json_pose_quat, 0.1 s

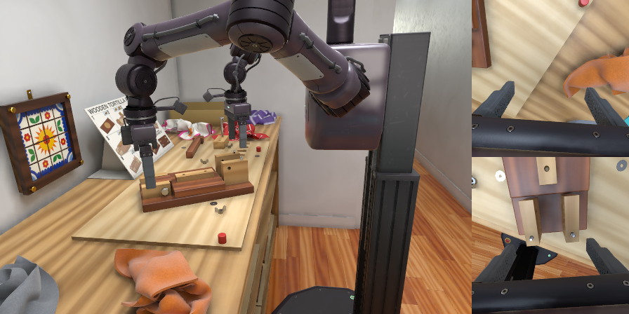R 351 -18 989, 0 0 -100, 47 -88 0, 100. L 495 335 1009, 0 0 -100, -47 88 0, 100. Base. Camera 170 989 1279, 17 -93 -32, -98 -17 -4
{"right": {"position": [0.351, -0.018, 0.989], "rotation": [0.001, -0.970, -0.241, -0.002], "gripper": 0.100}, "left": {"position": [0.495, 0.335, 1.009], "rotation": [0.002, -0.240, 0.971, -0.001], "gripper": 0.100}, "base": [0.000, 0.000, 0.000]}

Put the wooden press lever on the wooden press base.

{"left": {"position": [0.495, 0.336, 1.008]}, "base": [0.000, -0.002, 0.000]}
